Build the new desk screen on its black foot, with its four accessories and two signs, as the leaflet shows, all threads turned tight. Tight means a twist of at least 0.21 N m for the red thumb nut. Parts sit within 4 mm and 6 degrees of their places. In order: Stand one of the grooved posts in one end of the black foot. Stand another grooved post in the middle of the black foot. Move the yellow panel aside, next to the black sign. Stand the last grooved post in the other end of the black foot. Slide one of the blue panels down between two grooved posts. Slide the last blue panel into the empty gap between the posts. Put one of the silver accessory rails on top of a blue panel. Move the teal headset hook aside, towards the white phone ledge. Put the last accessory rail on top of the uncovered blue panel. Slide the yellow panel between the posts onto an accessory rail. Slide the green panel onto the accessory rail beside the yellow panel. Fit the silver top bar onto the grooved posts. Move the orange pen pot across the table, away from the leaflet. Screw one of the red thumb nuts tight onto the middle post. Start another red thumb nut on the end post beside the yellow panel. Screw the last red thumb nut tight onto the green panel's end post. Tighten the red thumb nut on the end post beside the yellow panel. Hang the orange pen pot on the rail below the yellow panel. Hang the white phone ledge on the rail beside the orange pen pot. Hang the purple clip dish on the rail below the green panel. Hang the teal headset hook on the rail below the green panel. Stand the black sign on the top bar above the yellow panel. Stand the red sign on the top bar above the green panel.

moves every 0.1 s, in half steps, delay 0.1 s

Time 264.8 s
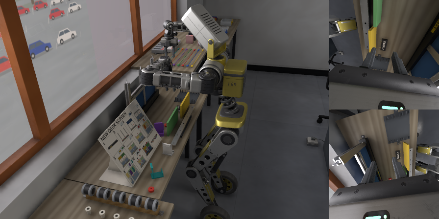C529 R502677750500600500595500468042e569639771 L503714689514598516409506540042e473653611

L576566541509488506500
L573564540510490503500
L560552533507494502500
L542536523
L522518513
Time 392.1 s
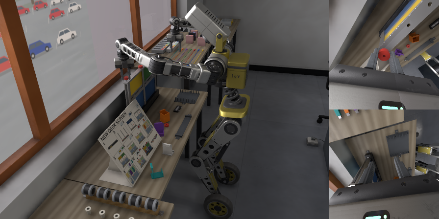C529 R513677776500600499594500467052e579640798 L435678662500600501598500517029e485637611

L500512500
L500508500
hold
hold
R495506472501486502504
R489512443500468506500
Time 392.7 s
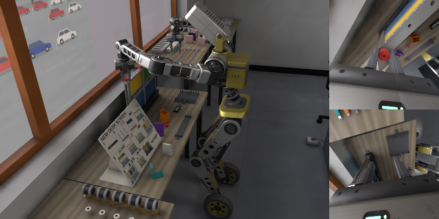C529 R513677776500600499594500467052e579640798 L435680662500600501598500518029e485638611

R486512418503440509500
R486510405506416511500
R487510396508406510500e459488487
R490510393508408510500e453484480
R492508391510414511500e447484476
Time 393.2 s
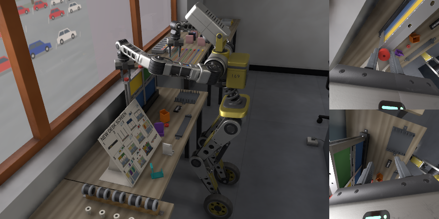C529 R510680754492600501596508527056e571639795 L435680662500600501598500518029e485638611

R492510391512418511500e438486468
R492514393513420508500e431486460
R492516393513420508500e429488453
R490518393515422507500e426488445
R493524394515424507500e425494437
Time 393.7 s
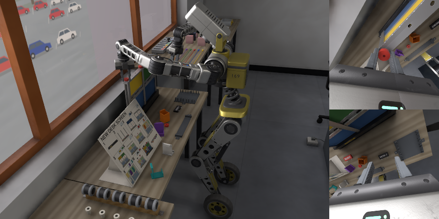C529 R508683724481598503547507588056e554635785 L435680662500600501598500518029e485638611

R491530395515428506500e428500432
R492534397513436506500e432504426
R491542400506456506500e438508424
R490548404500478506500
R488556409
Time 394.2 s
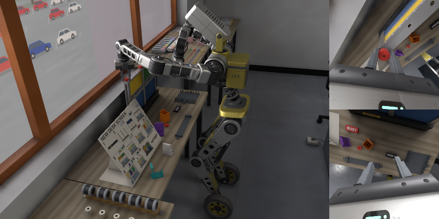C529 R505692696474597501487495599056e534635766 L435680662500600501598500518029e485638611

R486564412496498501500
R486572418496498499500
R485580427495498498500
R484586436
R482590443497500499500
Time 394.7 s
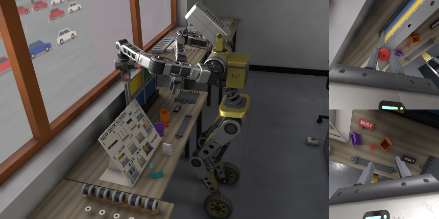C529 R502710672474596498481497598056e522644744 L435680662500600501598500518029e485638611

R481594452497500499500
R480600460497500499500
R480602467
R480600473
R482582485498500501500
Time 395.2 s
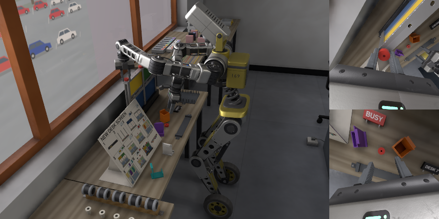C529 R498737659475597496480499598056e519660729 L435680662500600501598500518029e485638611

R487560494
R491532499
R496510499
hold
hold
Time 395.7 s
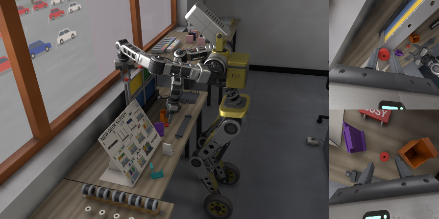C529 R495750656475597495480500598056e519669724 L435680662500600501598500518029e485638611

R496514501e503520503
R494530502500502500500e507540502
R492538501e508540499
R489536499
R491530499
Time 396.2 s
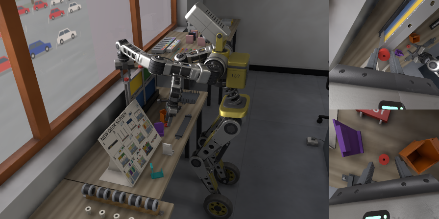C529 R493756656475597495481500598056e521675725 L435680662500600501598500518029e485638611

R494520500e506522500
R497510499
hold
hold
R500500500500500500464
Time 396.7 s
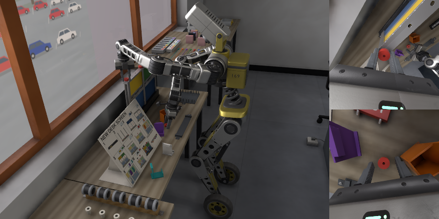C529 R492760656475597495481500598056e522679724 L435680662500600501598500518029e485638611

hold
hold
hold
R500498500
R500488500
R500478500
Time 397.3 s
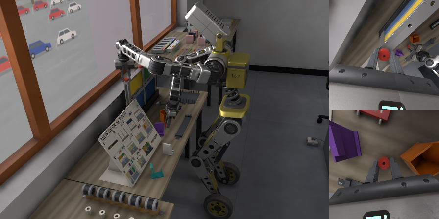C529 R492760656474597495481500598029e522679724 L435680662500600501598500518029e485638611

R500466500
R498460501
R500462500
R500470500
R500482500
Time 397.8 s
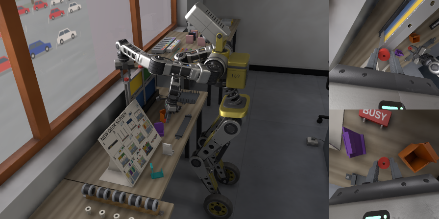C529 R492750656475597495481500598029e520674726 L435680662500600501598500518029e485638611

hold
hold
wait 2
R503476509
R506450523
R507428538502500499500
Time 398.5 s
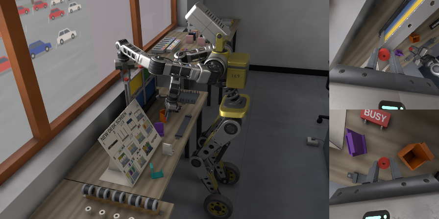C529 R493747657474597495481500598029e520672727 L435680662500600501598500518029e485638611

R508416546506500498500
R508410552507502495500
R506410555509504495500
R506412559511508496500
R505416564513512495500
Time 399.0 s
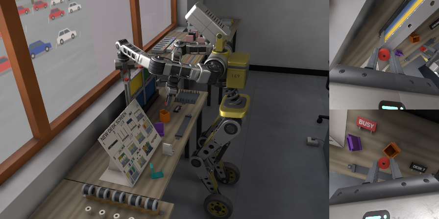C529 R495724670476597500482496598029e520657740 L435680662500600501598500518029e485638611

R501418570515514495500
R500420572518516496500
R496422575520516495500
R495426578520516495500
R492428581520518497500
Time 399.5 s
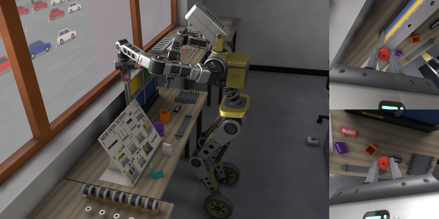C529 R495701689481597517495482598029e524642749 L435680662500600501598500518029e485638611

R489432584519518500500e530440526
R486436587517518500500e536436525
R485438590516520503500e541436526
R483444591512520504500e540452531
R480448589508518506500e543460532
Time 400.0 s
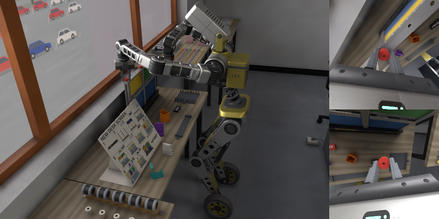C529 R492683712486592535511466593029e533627757 L435680662500600501598500518029e485638611

R477456593503520508500e546466535
R473460592497520510500e542480542
R468468591491516510500
R466476592485510512500
R462486592479506512500
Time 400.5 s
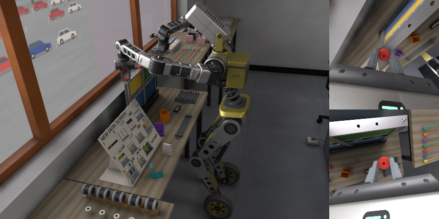C529 R486671737486592537530468590029e544620768 L435680662500600501598500518029e485638611

R459496588472502510500
R454512586470500510500
R453524578472500510500
R458532557479500507500
R469532534489500504500
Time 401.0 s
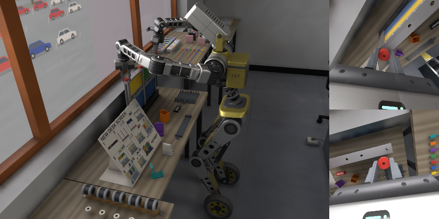C529 R474672761478597513534495594029e552630782 L435680662500600501598500518029e485638611

R484518516
R495506504
hold
hold
hold
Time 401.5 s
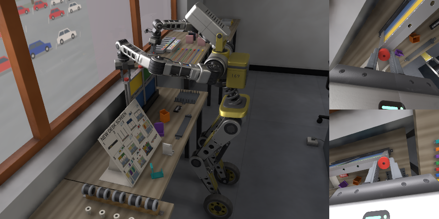C529 R470676766476597509534500594029e551634783 L435680662500600501598500518029e485638611

hold
hold
R499498498
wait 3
R500504500
R500508500
R501510502
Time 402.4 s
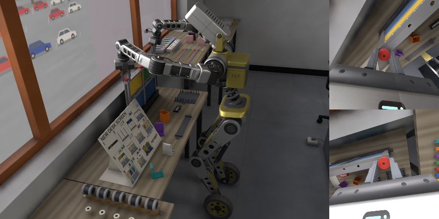C529 R470676766476597509534500594029e551634783 L435680662500600501598500518029e485638611

R501510502
R500514500
R498518501500500500500
R500520500
hold
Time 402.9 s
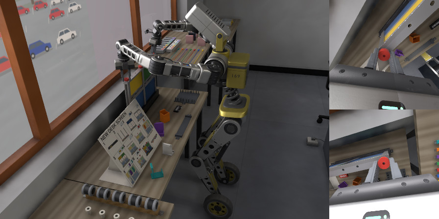C529 R470677766474596509534500594029e552634784 L435680662500600501598500518029e485638611

hold
hold
R500512500
R500506500
R498500501
R500494500
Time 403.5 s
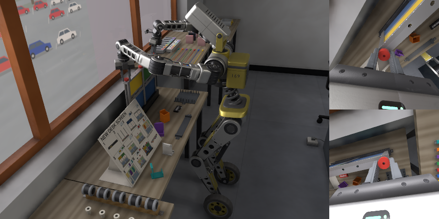C529 R471677766475596509534500594029e552634784 L435680662500600501598500518029e485638611

R499492498
hold
hold
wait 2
R499504503
R499506503499500498500
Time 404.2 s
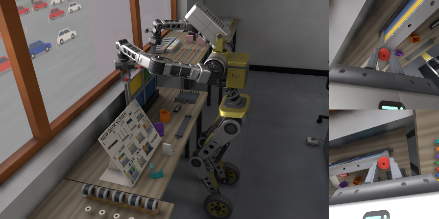C529 R470676766475597509534500594029e552634784 L435680662500600501598500518029e485638611

R499510503
R498510501
R500512500
R500512500
R500508500
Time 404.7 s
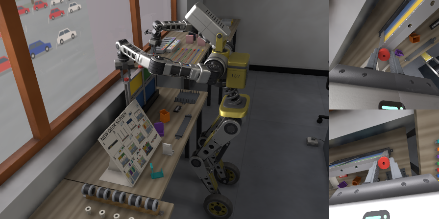C529 R470679766476597508534500594029e551635784 L435680662500600501598500518029e485638611

hold
hold
R498504501500500500511
hold
hold
hold
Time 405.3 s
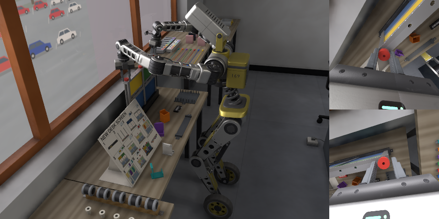C529 R470679766476597508534500594040e551635784 L435680662500600501598500518029e485638611

R500500500497500492500
R500500500493500479500
R497502499490500472500
R497502499489500468500
R500500500491500475500
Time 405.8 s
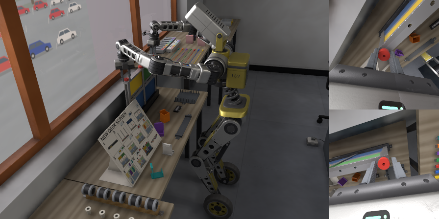C529 R470680766489599504534500594040e546636780 L435680662500600501598500518029e485638611

R500500500496500489500
hold
hold
R500500500500500500480
hold
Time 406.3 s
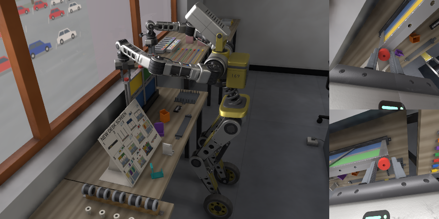C529 R470680766500600500534500594040e541636775 L435680662500600501598500518029e485638611

hold
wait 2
R498502501
hold
R500504500
hold
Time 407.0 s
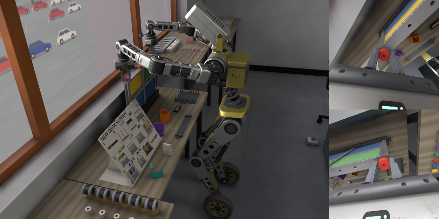C529 R470680766500600500534500594029e541636775 L435680662500600501598500518029e485638611

hold
hold
R498504501500546500500 L500504500500546500500
R498504501502594499500 L500504500500594500500
R498504501502612499500 L498502501500612500500
R500502500500612500500 L498502501500612500500
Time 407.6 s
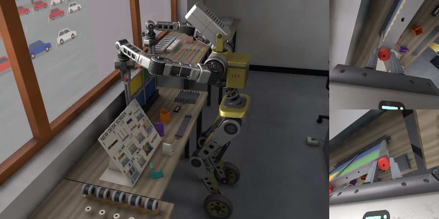C529 R470680766500600500563500577029e541636775 L435680662500600501599500484029e484639610

R500502500500612500500 L500502500500612500500
R500502500502612499500e505488496 L500502500500614500500
R500502500502612499500 L500502500500614500500
R500502500500612500500 L501502502500612500500
R500502500500612500500 L501502502500612500500
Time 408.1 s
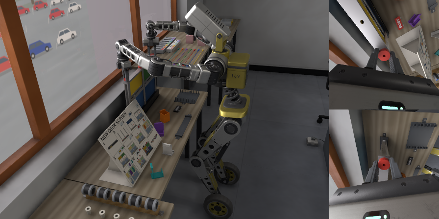C529 R470680766500600500599500483029e541634774 L435680662501600500535500406029e484640611

R500502500500612500500 L500502500500614500500
R500502500500612500500 L500502500500614500500
R498502501500612500500e500488494 L500502500500612500500
R498502501500612500500 L500502500500612500500
R500502500500612500500 L500502500500612500500
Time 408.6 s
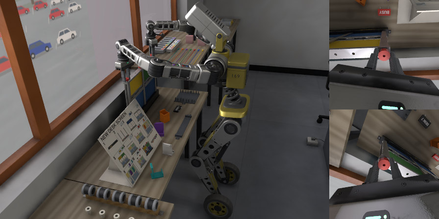C529 R470680766500600500534500406029e542632774 L435680662500600500435500424029e484641611

R500502500500612500500 L500502500499612498500
R500502500500612500500 L500502500499612498500e502496499
R500502500500612500500 L500502500500612500500
R500502500500612500500 L500502500500612500500
R500502500500612500500e501486491 L500502500499612498500
